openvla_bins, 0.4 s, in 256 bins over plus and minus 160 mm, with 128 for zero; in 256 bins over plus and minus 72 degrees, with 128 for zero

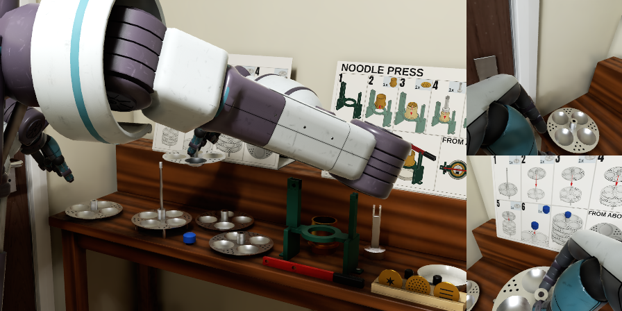R -92 -21 1711, -52 76 40, 38 -21 90, 5, tips 22 40 153, 24 75 155, 9 56 78. L -433 44 1718, 44 72 54, 61 20 -77, 18, tips 21 -31 153, 23 -85 155, 9 -54 93. Base. Camera 625, 1 -97 -24

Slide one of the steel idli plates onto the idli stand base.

73 126 148 128 128 128 0 128 128 128 128 127 128 128 128 128 128 128 128 128 128 128 40 128 128 128 128 128 128 128 128 128 128 128 128
